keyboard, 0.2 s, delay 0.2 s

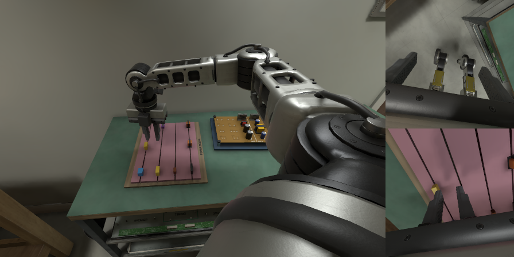R -137 387 426, 1 100 -1, 100 -1 -8, 24. L -339 253 51, 0 100 0, 64 0 77, 110. Base. Head -50 40. Camera 1275, 0 64 77, 100 0 0

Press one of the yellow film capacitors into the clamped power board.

R> a4 f1 s1 q1
